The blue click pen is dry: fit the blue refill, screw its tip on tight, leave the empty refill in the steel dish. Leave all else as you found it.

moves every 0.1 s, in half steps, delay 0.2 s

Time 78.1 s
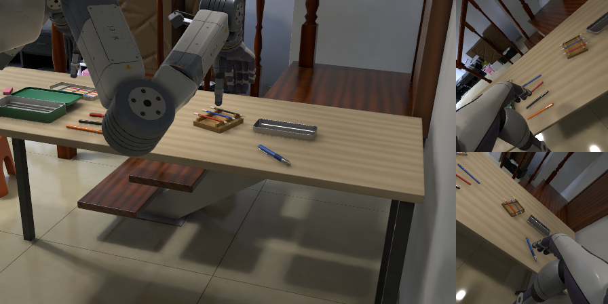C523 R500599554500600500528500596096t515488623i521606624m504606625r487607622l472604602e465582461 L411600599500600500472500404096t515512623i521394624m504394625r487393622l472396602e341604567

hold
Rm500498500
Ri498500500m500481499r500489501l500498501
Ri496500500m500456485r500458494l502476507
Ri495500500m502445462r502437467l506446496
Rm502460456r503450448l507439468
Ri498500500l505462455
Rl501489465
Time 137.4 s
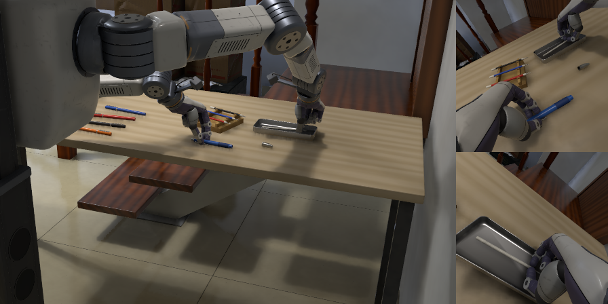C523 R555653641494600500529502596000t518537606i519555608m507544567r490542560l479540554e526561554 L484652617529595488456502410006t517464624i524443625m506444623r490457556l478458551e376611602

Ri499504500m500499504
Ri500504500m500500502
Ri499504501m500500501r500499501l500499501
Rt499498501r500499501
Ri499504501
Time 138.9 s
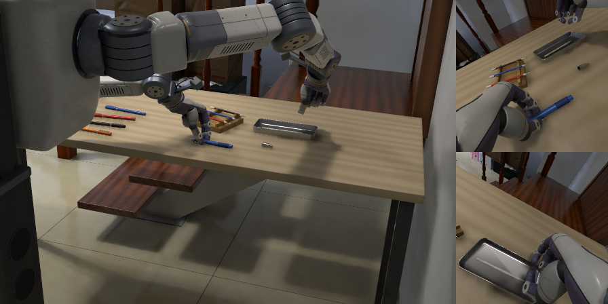C523 R554637641477597505529502596005t517533607i518562608m507544573r490541565l479539559e531558547 L484652617529595488456502410006t517464624i524443625m506444623r490457556l478458551e376612602

R504506505
hold
R503506507
R494506515503498502500
R480504530511496502500
R465502548519494501500
R449496567528494502500
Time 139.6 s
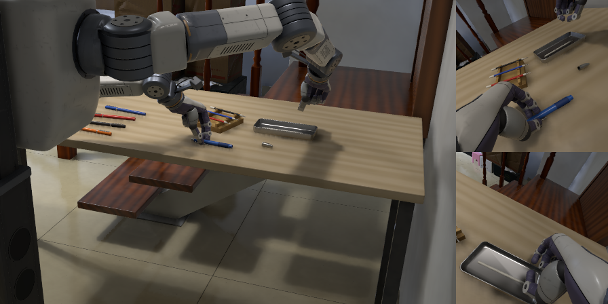C523 R554637642476597507528501596004t517533607i518562608m506543574r490540566l479539559e531559547 L484652617529595488456502410006t517464624i524443625m506444623r490457556l478458551e376612602

R437490578533496501500e495522511
R430484585539498500500e494524513
R426476587543504500500e493530514
R432474582540510501500e492540512
R437472575536518500500e490544508
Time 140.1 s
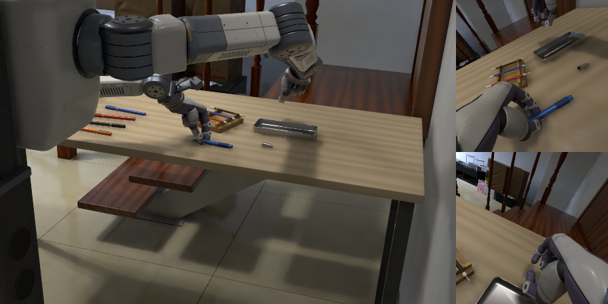C523 R539633659475592530524476594004t517533607i518562608m506543574r490540566l479539559e529564550 L484652617529595488456502410006t517464624i524443625m506444623r490457556l478458551e376612602

R446476562530526501500
R457488546519532501500e489552505
R465498527506534502500e489554505
R469512510492534504500e488554504
R471524492481532506500e487552501
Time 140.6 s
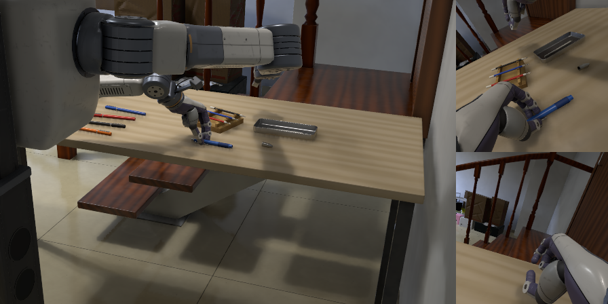C523 R522624678486578560542450575004t517533607i518562608m506543574r490540566l479539559e526577553 L484652617529595488456502410006t517464624i524443625m506444623r490457556l478458551e376612602

R468536476471526507500e487552498
R464540464463518508500e486550495
R459542453459510511500e488544497
R457540446458504512500e489538495
R458534445459496513500e490536493
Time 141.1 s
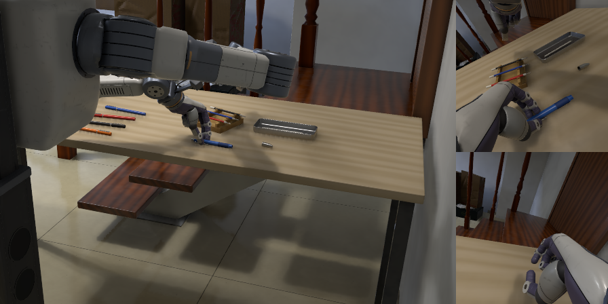C523 R512631671493590543562470573004t517533607i518562608m506543574r490540566l479539559e523590552 L484652617529595488456502410006t517464624i524443625m506444623r490457556l478458551e376612602

R460526449463492511500e490530493
R466520455469490510500e491526496
R472516464474490509500e493520495
R484512474483490508500e495514497
R492508487489494505500
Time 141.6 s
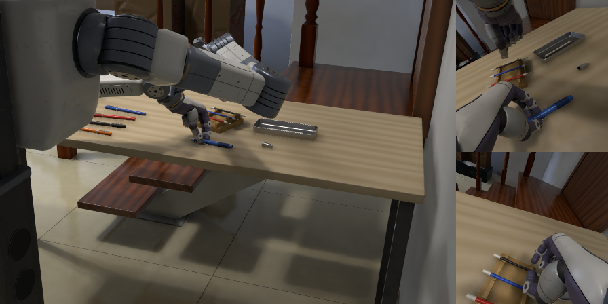C523 R500638655482598512560501580004t517533607i518562608m506543574r490540566l479539559e521598550 L484652617529595488456502410006t517464624i524443625m506444623r490457556l478458551e376612602

R499506497
hold
hold
hold
hold
R504504505
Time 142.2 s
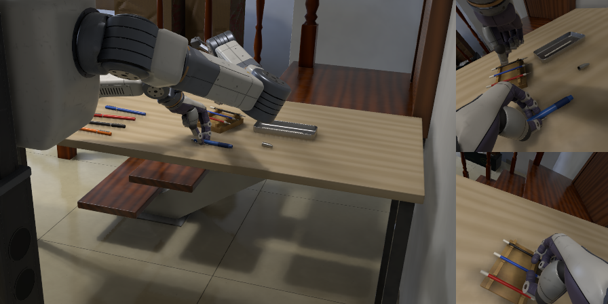C523 R498638652479598505557507582004t517533607i518562608m506543574r490540566l479539559e520599550 L484652617529595488456502410006t517464624i524443625m506444623r490457556l478458551e376612602

hold
R504504505
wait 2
R505522506
R509538508
R509546508
R507544507
R505540506499500502500
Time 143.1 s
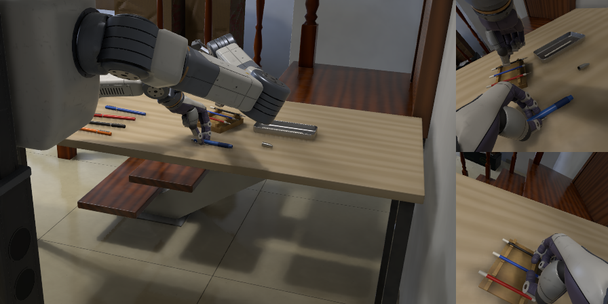C523 R499642652479598505557507582004t517533607i518562608m506543574r490540566l479539559e519601550 L484652617529595488456502410006t517464624i524443625m506444623r490457556l478458551e376612602

R505534503
R505522503
hold
hold
R502506504t501504500i501495500
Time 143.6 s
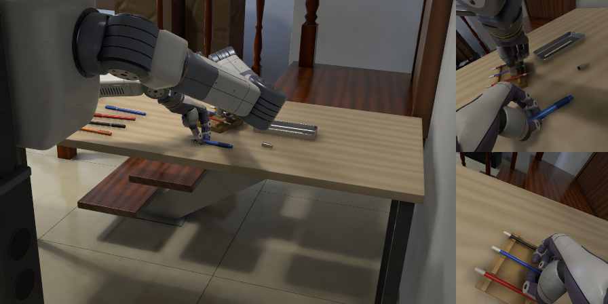C523 R499649653479598505557508582004t517533607i518561608m506543574r490540566l479539559e518603550 L484652617529595488456502410006t517464624i524443625m506444623r490457556l478458551e376612602

hold
Ri500495500
Rt500502500i500495500
Ri501495500
Rt500502499i501495499
Rt500498499i500499499
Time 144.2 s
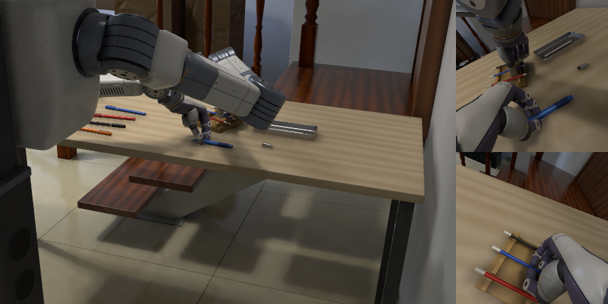C523 R499649653479598505557508582000t518537607i519556608m506543574r490540566l479539559e518603550 L484652617529595488456502410006t517464624i524443625m506444623r490457556l478458551e376612602

Rt500501498i500498498m500500499
Rt500503497i500496497m500500497r500500497l500500497
Ri501495497l501500497
Rt500503499i501496498m500500497r500500497
Rt500502499i500498499m500500497r500500497l501501498
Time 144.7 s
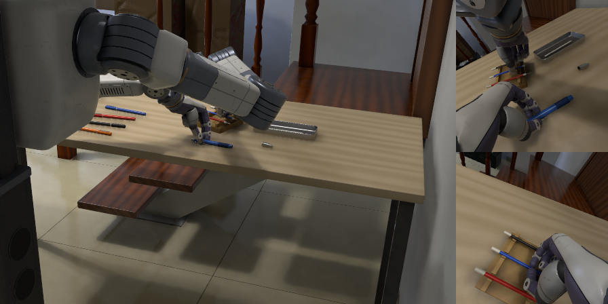C523 R499649653479598505557508582000t518537606i519553608m506544573r490540565l479539559e518603550 L484652617529595488456502410006t517464624i524443625m506444623r490457556l478458551e376612602

Rm500500497
R505502503m500500497r500501498l500501498
R505482503
R506460502
R512452489502498497500
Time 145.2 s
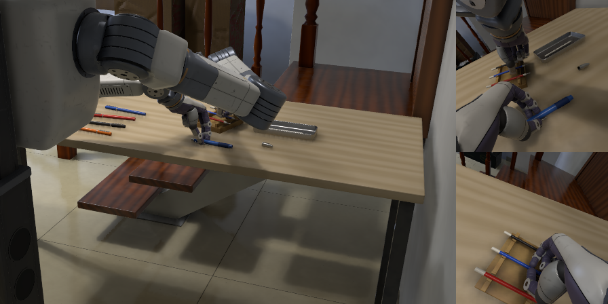C523 R499649653479598505557508582000t518537606i519553608m506544568r490540561l479540555e518603550 L484652617529595488456502410006t517464624i524443625m506444623r490457556l478458551e376612602

R521458469505494496500
R535478442510490492500
R548498419514486490500
R554508406517484490500e559476378
R556508403518484488500
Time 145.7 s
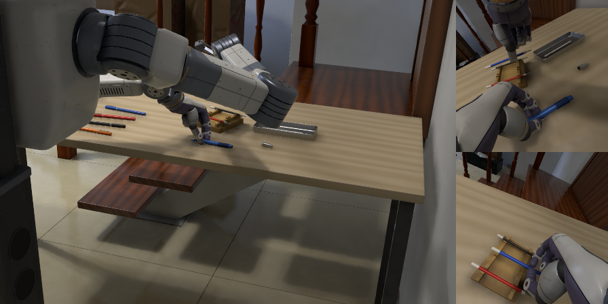C523 R504638643484598510553500585000t518537606i519553608m506544567r491541560l479541554e528599536 L484652617529595488456502410006t517464624i524443625m506444623r490457556l478458551e376612602

R555508405516482487500t500503499i500497499r499501499
R555508405515482489500t500502499
R555508405517484490500i500498499
R556508407515484489500
R559510417510486482500r500500501
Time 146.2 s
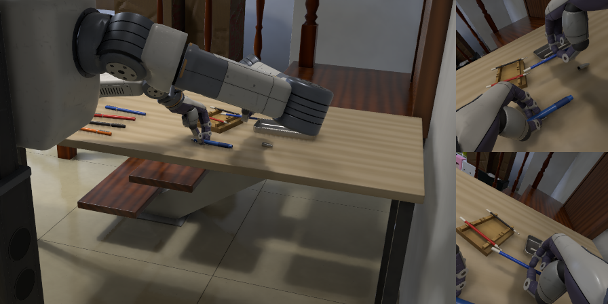C523 R519639617493597524538481590000t518537606i519552608m506544567r490541559l479541554e539585502 L484652617529595488456502410006t517464624i524443625m506444623r490457556l478458551e376612602

R561514432503488478500
R546518461497492476500
R526520486492498476500
R499520504492500480500
R482518512492500483500
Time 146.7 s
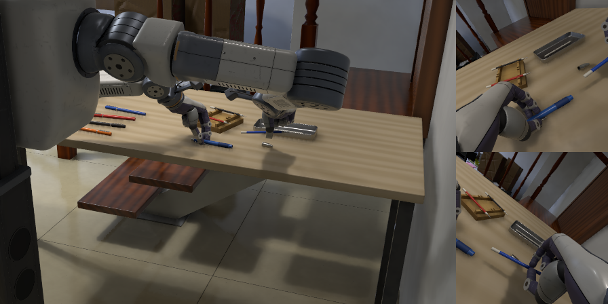C523 R531640600506595529524470592000t518537606i519552608m506544567r490541560l479541554e539571489 L484652617529595488456502410006t517464624i524443625m506444623r490457556l478458551e376612602

R475518515492500483500
R475516515494500484500
R485512511
hold
hold
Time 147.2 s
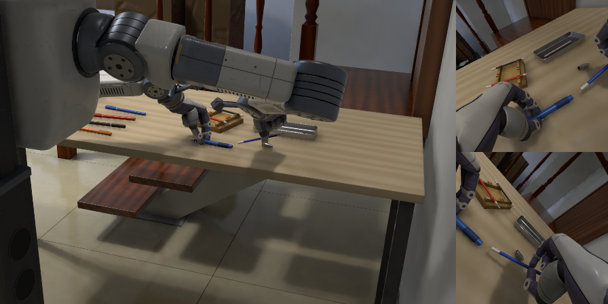C523 R527644601523594523519472594000t518537606i519552608m506544567r490541560l479541554e539579493 L484652617529595488456502410006t517464624i524443625m506444623r490457556l478458551e376612602

hold
R499512509499502497500
R495518511500504493500
R496516509
hold
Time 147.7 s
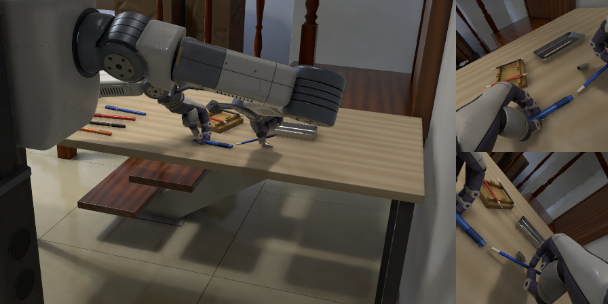C523 R526645602525594523519472594000t518537606i519552608m506544567r490541560l479541554e539580494 L484652617529595488456502410006t517464624i524443625m506444623r490457556l478458551e376612602

hold
R498506506
R494508508
R494508508
R495506507
R497506505
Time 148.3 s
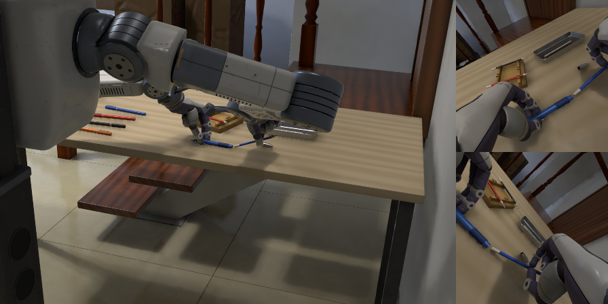C523 R525646603527593523520471594000t518537606i519552608m506544567r490541560l479541554e539584496 L484652617529595488456502410006t517464624i524443625m506444623r490457556l478458551e376612602

R498506506
R499508504501498503500
R499508504499498504500
hold
hold
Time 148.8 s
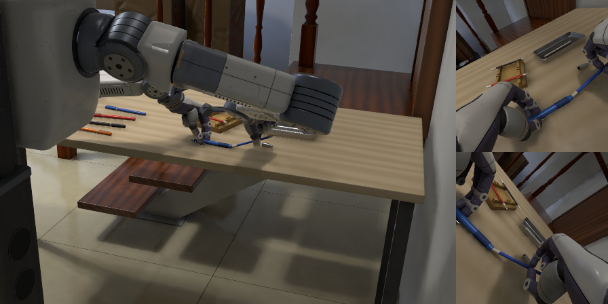C523 R523647603526594524519471594000t518537606i519552608m506544567r490541560l479541554e538585496 L484652617529595488456502410006t517464624i524443625m506444623r490457556l478458551e376612602

hold
R507512505504502512500
R509520504509502523500
R511522502507502529500
R508520503500500532500
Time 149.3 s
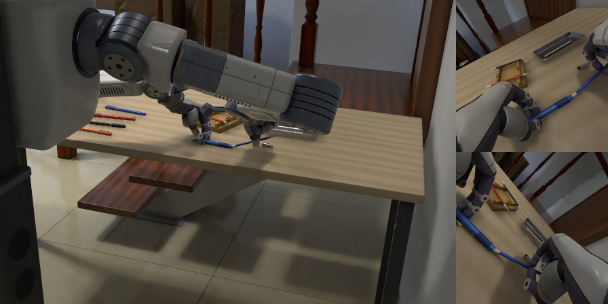C523 R523648604520595525522471593000t518537606i519553608m506544567r490541560l479541554e538584495 L484652617529595488456502410006t517464624i524443625m506444623r490457556l478458551e376612602

R507518505497500532500
R505516503497500532500
R502518504495500533500
R498520506492500533500
R489520512492500529500
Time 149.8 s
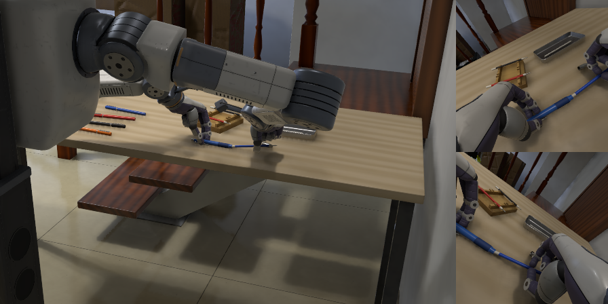C523 R523652604496596526529476593000t518537606i519553608m506544567r490541560l479541554e539582494 L484652617529595488456502410006t517464624i524443625m506444623r490457556l478458551e376612602

R480518515492500519500
R470514516492500512500
R462510517
R459508518498500503500e497518522
R460506519
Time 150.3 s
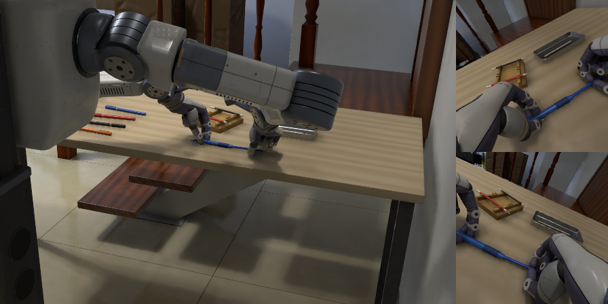C523 R517655606476595520533489594000t518537606i519553608m506544567r490541560l479541554e539585498 L484652617529595488456502410006t517464624i524443625m506444623r490457556l478458551e376612602

R470504516
R480504511
R493504507
hold
hold
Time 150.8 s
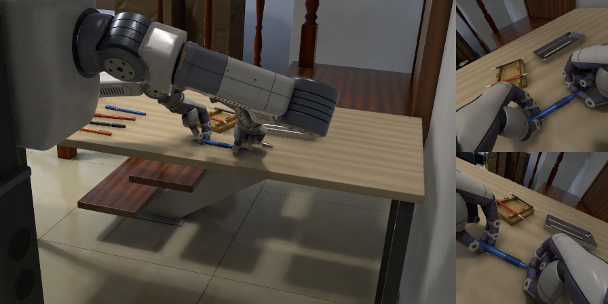C523 R508655609475595519533489594000t518537606i519552608m506544567r490541560l479541554e538588501 L484652617529595488456502410006t517464624i524443625m506444623r490457556l478458551e376612602

R502504504
Rt500501500
Ri500499500
Rt500499500i500501500
Rt500497500i500503500
Rt500494501i499506499
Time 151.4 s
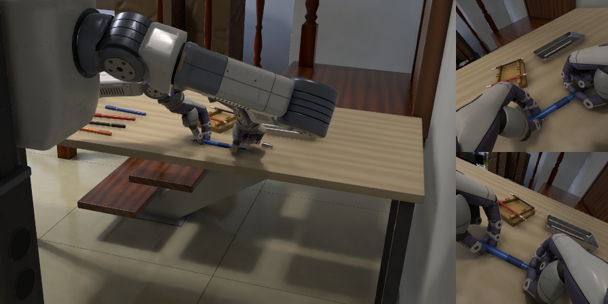C523 R508655609475595519533489594000t518536606i519553608m506544567r490541560l479541554e538588502 L484652617529595488456502410006t517464624i524443625m506444623r490457556l478458551e376612602

Rt500492502i499511500m500500502r500500502l500500502
Rt500496500i499509500r500498503l500500503
Rm500500502r500498503
Rm500500505r500499503
Rl500500501
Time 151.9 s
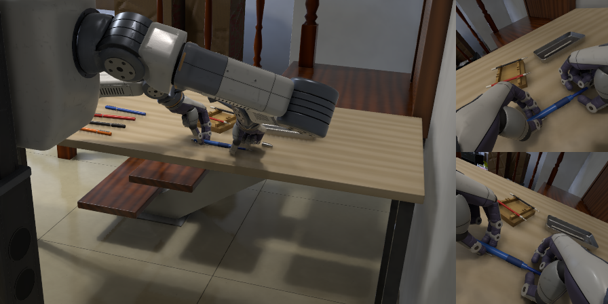C523 R508655609475595519533489594009t517529607i518564608m506544569r490540563l479541557e538588502 L484652617529595488456502410006t517464624i524443625m506444623r490457556l478458551e376612602

hold
Rr500501501l500499501
R502502504m500500501r500501501
R502486504l500499501
R508470506498500499500
R529472508498502496500l501500501
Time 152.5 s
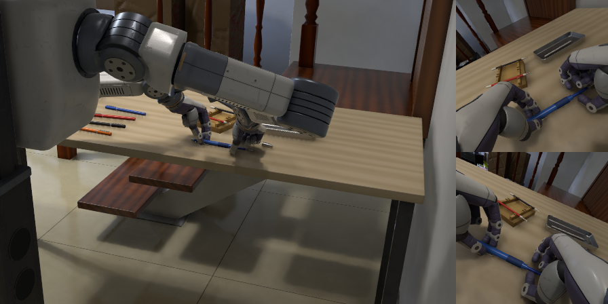C523 R507655609475595519533489594009t517530606i518565608m506543574r490540566l478540558e538588502 L484652617529595488456502410006t517464624i524443625m506444623r490457556l478458551e376612602

R551482511496502492500l501500501
R569494513493502488500
R575502515493504488500
R564508512495504489500
R545508512496502492500
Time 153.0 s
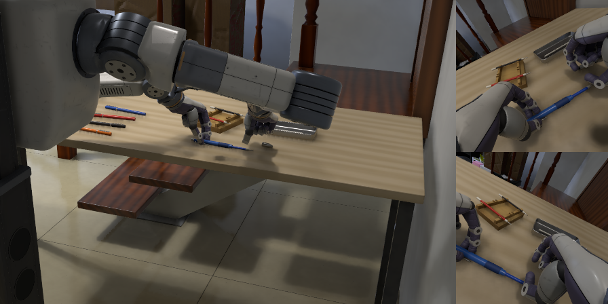C523 R518649610482597517534490594009t517530606i518565608m506543574r490540566l479539559e539585501 L484652617529595488456502410006t517464624i524443625m506444623r490457556l478458551e376612602

R526506508
hold
hold
hold
hold
R507510512500506500500
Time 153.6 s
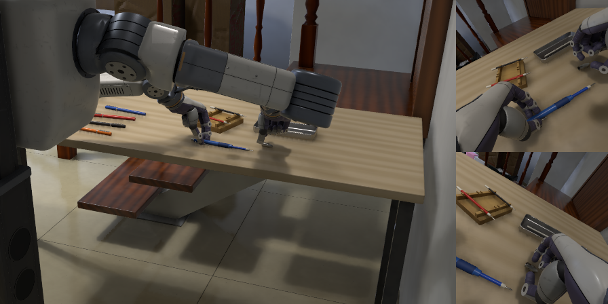C523 R526649611487598515534490593009t517530606i518565608m506543574r490540566l479539559e539584503 L484652617529595488456502410006t517464624i524443625m506444623r490457556l478458551e376612602

R508518520500510500500
R508526520500512500500
R506530516500510500500
R505530511
R505528506
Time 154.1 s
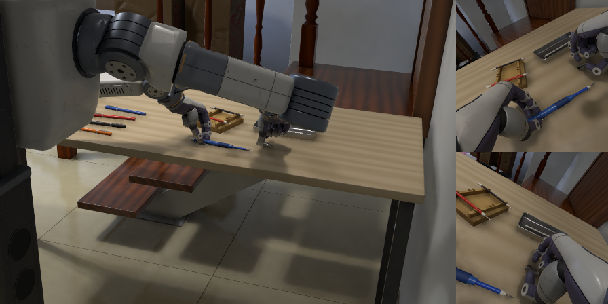C523 R527652614488598516541490591009t517530606i518565608m506543574r490540566l479539559e538587505 L484652617529595488456502410006t517464624i524443625m506444623r490457556l478458551e376612602

R505520503
hold
R502506504
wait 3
Rt500505500i500495500
hold
Ri500495500
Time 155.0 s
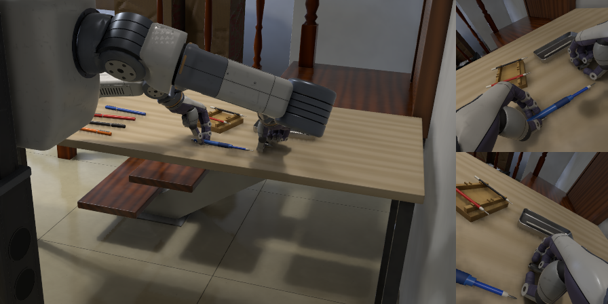C523 R527656615488598516542490590009t517530606i518564608m506543574r490540566l479539559e538590506 L484652617529595488456502410006t517464624i524443625m506444623r490457556l478458551e376612602

Ri501495500
Ri501495500
Rt500497500i500499499
Rt501507496i501492495m500500498r500500499l500500499
Rt502517490i503485489m500500497r500500497l500500497
